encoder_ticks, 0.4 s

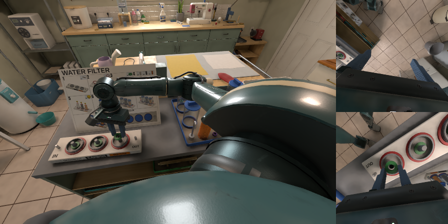R joints 64 35 -71 96 79 -92 112, 453 -125 956, -10 14 -99, 82 57 0, 33. L joints 141 84 -112 111 -74 115 -150, 330 419 1206, 0 0 -100, 0 100 0, 110. Torso joints 473. Base. Head -45 46. Camera 86 -57 1403, 49 -49 -72, -71 -71 0
2780,2445,1243,3135,2943,999,3322,33,3655,3008,775,3315,1206,3358,339,110,473,0,0,2048,1537,2568

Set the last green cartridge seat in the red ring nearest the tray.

2764,2442,1235,3122,2928,1016,3311,28,3655,3008,775,3315,1206,3358,339,110,473,0,0,2048,1538,2568
